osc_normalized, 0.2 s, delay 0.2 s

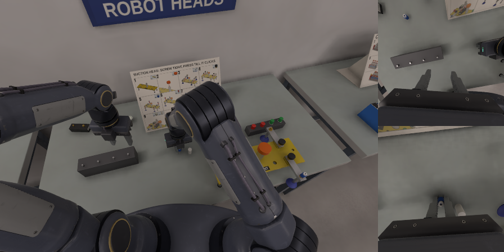R 440 58 874, 0 0 -100, 29 -96 0, 14. L 358 251 1066, 0 0 -100, 0 -100 0, 50. Base. Head 1 54. Camera 46 4 1596, 59 1 -81, 3 -100 0

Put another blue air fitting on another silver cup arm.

[0.004, -0.035, 0.204, 0.000, 0.000, 0.000, 1.00, 0.000, 0.000, 0.000, 0.000, 0.000, 0.000, 0.10, 0.000, 0.000, 0.000, 0.000, 0.000]
